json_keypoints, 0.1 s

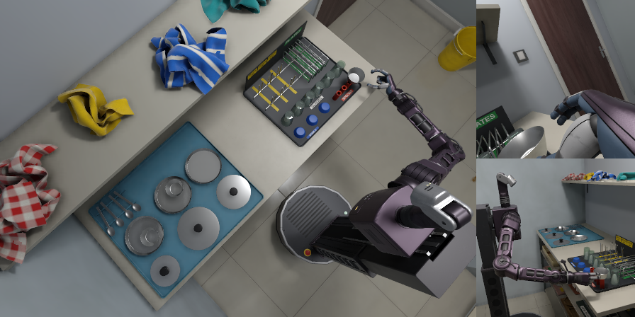R 434 -517 111, 86 41 -30, 47 -86 20, 50, tips 12 8 104, 20 71 105, 6 71 105, -8 34 55, -18 32 50. Base. Camera 394 373 1290, 15 -15 -98, -68 -73 0
{"arm": {"points": [330.6, -565.6, 148.0, 417.4, -486.8, 104.4, 450.7, -547.2, 118.4], "thumb": [12.2, 7.6, 104.4], "index": [20.1, 70.7, 105.3], "middle": [5.5, 70.6, 105.2], "ring": [-8.0, 34.1, 55.2], "little": [-18.0, 32.5, 50.0]}, "base": [0.0, 0.0, 0.000]}

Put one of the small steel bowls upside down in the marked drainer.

{"arm": {"points": [329.0, -575.4, 121.9, 416.1, -488.9, 97.5, 450.7, -549.5, 109.2], "thumb": [12.3, 7.7, 104.4], "index": [20.1, 70.8, 105.3], "middle": [5.6, 70.8, 105.1], "ring": [-8.0, 34.2, 55.2], "little": [-17.7, 32.8, 49.4]}, "base": [-0.1, 0.0, 0.000]}
